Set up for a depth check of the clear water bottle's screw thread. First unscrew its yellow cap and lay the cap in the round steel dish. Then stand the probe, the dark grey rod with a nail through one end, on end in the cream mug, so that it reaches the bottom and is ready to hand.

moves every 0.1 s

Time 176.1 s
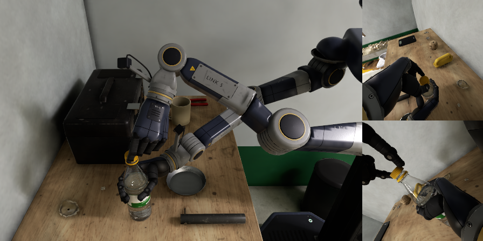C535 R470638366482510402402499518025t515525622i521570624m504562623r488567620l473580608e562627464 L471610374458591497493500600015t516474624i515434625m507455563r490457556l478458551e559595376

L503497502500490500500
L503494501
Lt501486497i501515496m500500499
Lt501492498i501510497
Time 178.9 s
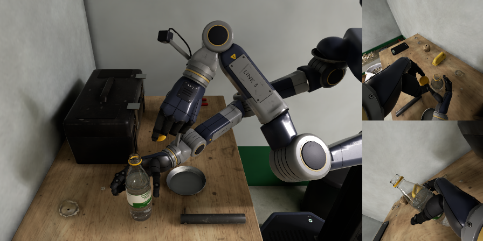C535 R472638373482510402402500519096t515491624i521603625m504603625r488604621l472603603e562632470 L489596377459591512528500596015t516474624i515434626m507455563r490457556l478458551e562598357

R511494536500500500500t500499500 L518506508500512500500t501485497i502515496
R515492540501501499500 L517510509500512500500t501487497i501512497
R519490542502502499500 L515513509500512500500t501488497i501510497
R523487543503503498500 L513516510500512499500t500492498i501507498e505517487
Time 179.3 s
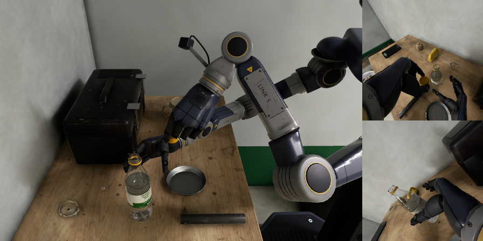C535 R478635391479513403402501522096t515490624i521603625m504603625r488604621l472603603e568646486 L496601381462591519546500589015t516474624i515433626m507455562r490457556l478458551e564606350

R528484544504505497500 L512519511500512499500m500500501e505517489
R531482545505506497500 L511521511500511500500i501508498e505521491
R532482546506506496500 L510523512501510500500e505522493
R532483546507506496500 L509525512500510500500
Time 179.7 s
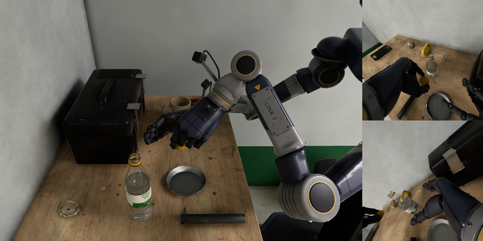C535 R490627412470522407405504532096t515490624i521603625m504603625r488604621l472603603e576655499 L500611386466591525560500580015t516474624i515433625m507455563r490457556l478458551e567614346

R532485546507507496500 L508525511500510500500
R531487546507507496500 L507524511500509499500
R531488546506506495500 L506525512500508499500
R530489547506506495500 L505526511500508500500
